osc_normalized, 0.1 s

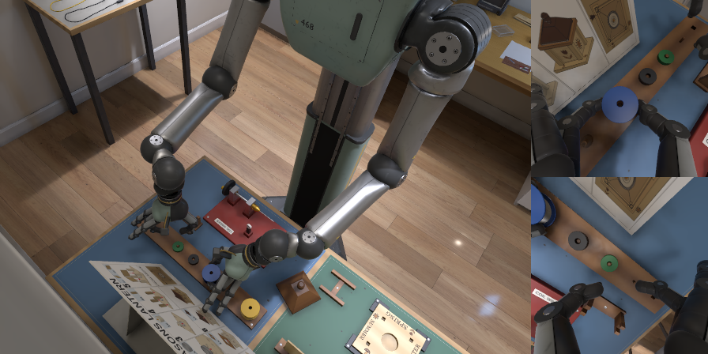R 548 -118 865, 13 5 -99, 69 -72 6, 41, tips 0 -31 129, 23 102 129, 0 29 130, -23 102 129. L 551 43 838, 41 -49 -77, -76 -65 0, 36, tips 0 29 145, 23 -102 129, 0 -25 147, -23 -99 132. Base. Camera 849 352 1847, -51 -33 -79, -64 77 9

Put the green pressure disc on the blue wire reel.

[0.008, 0.036, -0.024, -0.001, 0.035, 0.046, 0.34, 0.000, 0.000, 0.000, 0.000, 0.000, 0.000, 0.000, 0.000, 0.000, 0.000, 0.000, 0.000, -0.014, 0.005, 0.052, -0.001, 0.001, 0.015, 0.74, 0.000, -0.010, -0.004, 0.000, 0.013, 0.009, 0.000, 0.013, -0.007, 0.000, 0.023, 0.019, 0.000, 0.000, 0.000]
